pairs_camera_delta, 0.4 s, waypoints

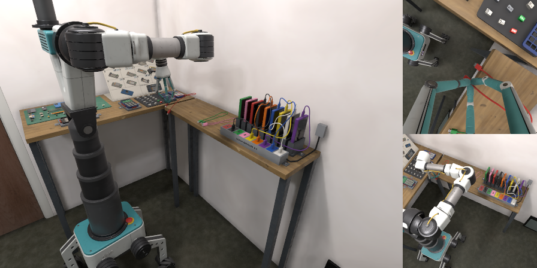R -192 -185 1288, 7 85 52, 78 -37 51, 0, tips 0 -5 198, 5 4 199, -5 4 199. Base. Camera 1358, 0 -88 -47

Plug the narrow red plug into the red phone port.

position x=+0 y=+0 z=+0 grip=+9 thumb thumb_x=+0 thumb_y=+12 thumb_z=-4 index index_x=-17 index_y=-11 index_z=-8 middle middle_x=+17 middle_y=-11 middle_z=-8 | base forward=-1 left=+0 turn_left=+0.0
